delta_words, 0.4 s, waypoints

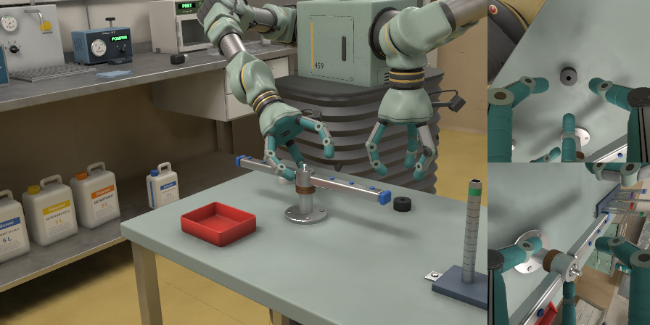R 104 332 957, 41 57 -71, -19 -71 -68, 75, tips 0 -45 146, 39 22 147, -39 23 147. L 275 338 953, 1 100 0, 47 0 -88, 57, tips 0 37 146, 32 -18 147, -32 -18 146. Camera 421, -2 31 95, 100 5 0

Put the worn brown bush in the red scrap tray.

R right 1 down 6 near 3 tipaway 0 close 15t500509500i493496500m507496500 L up 2 tipaway 0t500500500i500500500m500500500
